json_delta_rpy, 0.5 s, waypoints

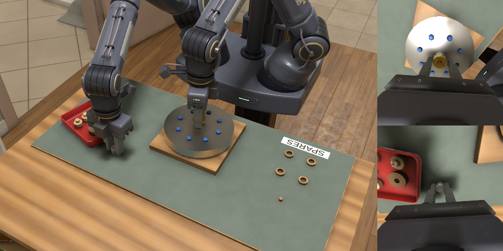R 608 -136 23, 0 0 -100, 0 100 0, 21. L 456 40 89, 0 0 -100, -94 -34 0, 40. Base. Camera 1171 414 822, -63 -36 -69, -49 87 -1

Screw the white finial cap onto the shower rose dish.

{"right": {"position": {"x": 0.1, "y": -0.2, "z": -0.1}, "grip": 0.00}, "left": {"position": {"x": 1.2, "y": -0.3, "z": -0.1}, "rotation": {"roll": 0.1, "pitch": 0.0, "yaw": 33.2}, "grip": 0.00}, "base": {"forward": 0.1, "left": -0.1, "turn_left": 0.0}}
